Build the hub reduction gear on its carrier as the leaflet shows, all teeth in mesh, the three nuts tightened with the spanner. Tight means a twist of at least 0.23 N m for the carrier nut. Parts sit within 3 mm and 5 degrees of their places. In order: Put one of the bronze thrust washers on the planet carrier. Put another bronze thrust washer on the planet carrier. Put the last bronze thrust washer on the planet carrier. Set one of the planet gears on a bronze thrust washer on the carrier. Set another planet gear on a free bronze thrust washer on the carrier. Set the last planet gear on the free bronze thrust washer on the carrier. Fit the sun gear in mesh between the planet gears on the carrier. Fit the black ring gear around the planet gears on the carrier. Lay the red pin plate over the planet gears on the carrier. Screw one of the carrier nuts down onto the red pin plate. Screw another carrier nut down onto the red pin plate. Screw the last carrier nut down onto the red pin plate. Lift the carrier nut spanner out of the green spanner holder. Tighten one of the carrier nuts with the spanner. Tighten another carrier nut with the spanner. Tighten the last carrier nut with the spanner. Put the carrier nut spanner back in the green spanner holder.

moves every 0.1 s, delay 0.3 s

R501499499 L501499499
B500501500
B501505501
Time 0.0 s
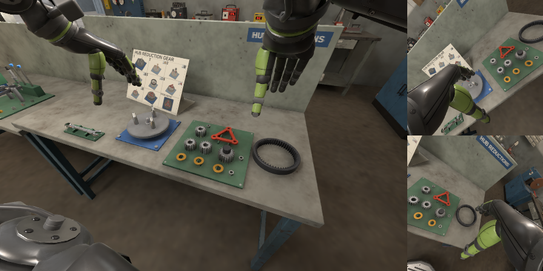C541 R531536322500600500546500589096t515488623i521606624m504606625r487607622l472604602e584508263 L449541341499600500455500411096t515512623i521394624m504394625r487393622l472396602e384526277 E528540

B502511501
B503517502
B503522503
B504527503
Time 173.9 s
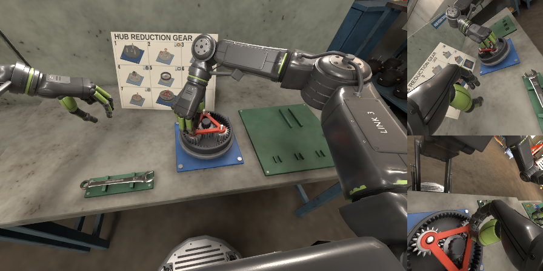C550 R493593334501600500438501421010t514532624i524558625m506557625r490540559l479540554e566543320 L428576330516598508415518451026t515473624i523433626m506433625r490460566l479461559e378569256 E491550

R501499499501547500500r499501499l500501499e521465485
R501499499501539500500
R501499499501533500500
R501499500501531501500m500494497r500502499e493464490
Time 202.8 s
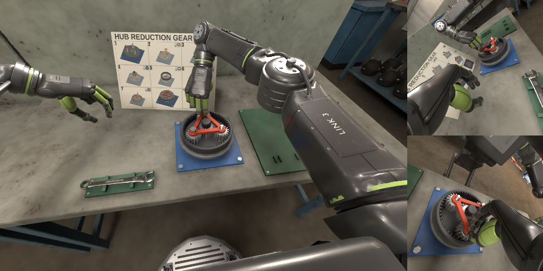C550 R501592356500600499478500402013t515529624i524558626m506557625r490540566l479539560e542544319 L428575330516598508415518451026t515473624i523433626m506433625r490460566l479461559e379569256 E491550

R502499499501540500500t501507498
R503499499500551500500t501507498i499495498r500500497
R503499499500554500500t502507498m499496498r500500497l501500497e565496494
R503499499500554500500t503509498i499494498r500500497
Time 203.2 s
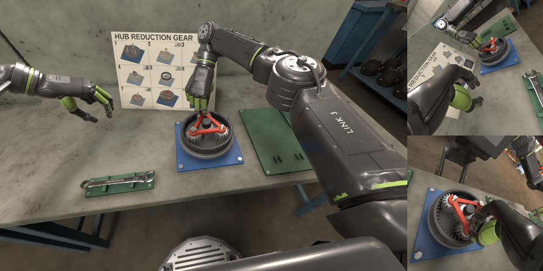C550 R501592356501600500459500409011t514531624i524558626m506556625r490540564l479539558e547543320 L428576330516598508415518450026t515473624i523433626m506433625r490460566l479461559e379569256 E491550

R503498499500554500500m500495498r500500497e551486486
R502498498500551501500r500500497l500500498
R502499498501547501500e529476485
R502499498501542501500m499494497r500501498l500501498
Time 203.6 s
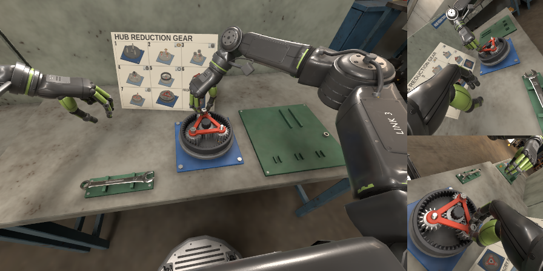C550 R501593356502600500406501465010t513532624i524558625m506557625r490540561l479539555e574541318 L428576330516598508415518451026t515473624i523433626m506433625r490460566l479461559e378569256 E491550

R502499498500537501500e504463489
R502499498500534500500
R502499498500532500500t504508498r499501499l500501499
R502499498500531500500
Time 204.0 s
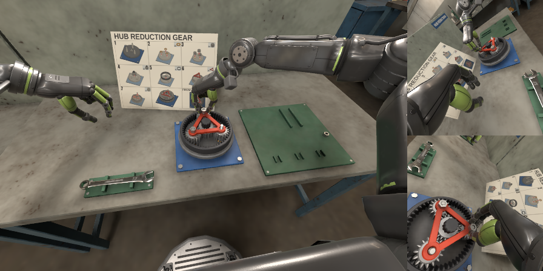C550 R501592356500600500405500531010t514532624i524558626m506557625r491540558l479540553e587531312 L427575330516598508415518451026t515473624i523433626m506433625r490460566l479461559e378569256 E491550

R502499498500531499500i498492497m500495498r499501499e480474495
R502499498500531499500e487492500
R502500498501537499500r500501499l500501499e492508507
R501499498501545499500e481509511
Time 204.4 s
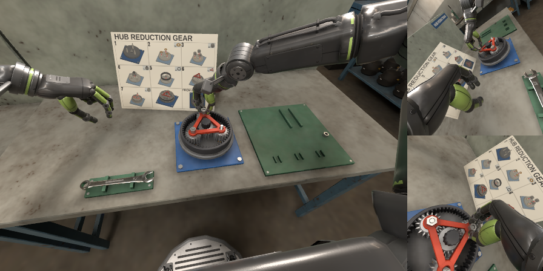C550 R501593356500600499425501567010t515533624i524558626m506556625r490541557l479541552e582514308 L427576330515598508415518450026t515473624i523433626m506433625r490460566l479461559e378569256 E491550

R501499498501551500500
R501499498501553500500
R501499498500554499500e449496506
R500499499500553499500e453511510
